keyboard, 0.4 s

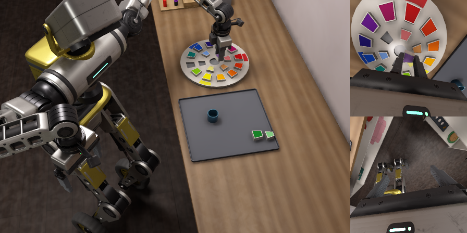R -262 880 531, 0 100 0, -52 0 -85, 110. L 155 1100 1201, 0 100 0, 27 0 -96, 26. Base. Camera 1172, -2 78 63, 100 3 0

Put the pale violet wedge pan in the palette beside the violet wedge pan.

L> d3 f8 w60 e29 x4
